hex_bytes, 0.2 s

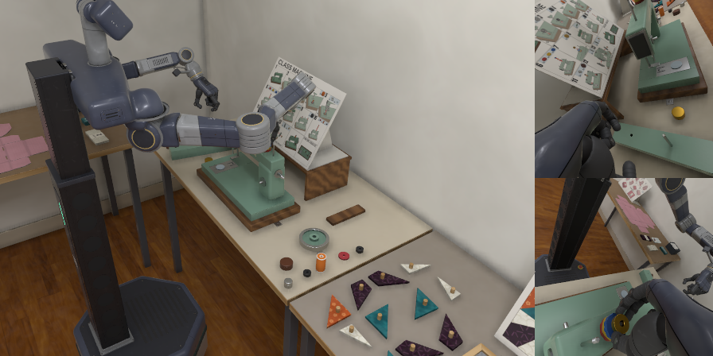R 3 834 1479, 0 100 0, -94 0 34, 21, tips 15 30 124, 24 66 125, 6 66 125, -10 40 63, -21 39 58. L -249 929 1891, -5 99 -9, -89 0 46, 29, tips 16 -16 107, 16 -78 108, 6 -43 74, -10 -40 66, -21 -39 59. Base. Camera 1879, 0 56 83, 100 -1 0

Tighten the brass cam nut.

8097F8800813806D47F118008008008008008008017F38048018007E180080D7F08087FB7FC800800800B24800800800800800800800800800800800800800800800800800800
